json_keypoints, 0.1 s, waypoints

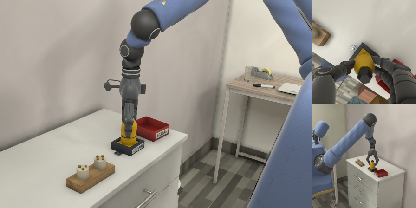R 659 -4 81, 0 -1 -100, 71 -70 1, 43, tips 0 -34 176, 15 32 178, -15 33 178. Base. Camera -102 736 553, 62 -71 -34, -74 -67 7
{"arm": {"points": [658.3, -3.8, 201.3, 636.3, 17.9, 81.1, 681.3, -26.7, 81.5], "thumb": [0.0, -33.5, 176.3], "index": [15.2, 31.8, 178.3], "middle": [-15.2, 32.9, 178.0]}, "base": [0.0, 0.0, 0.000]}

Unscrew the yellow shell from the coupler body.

{"arm": {"points": [658.4, -4.4, 200.8, 633.7, 17.8, 80.6, 684.5, -27.3, 81.0], "thumb": [0.0, -36.5, 176.3], "index": [15.2, 34.8, 178.3], "middle": [-15.2, 35.9, 178.0]}, "base": [-0.2, 0.7, 0.000]}
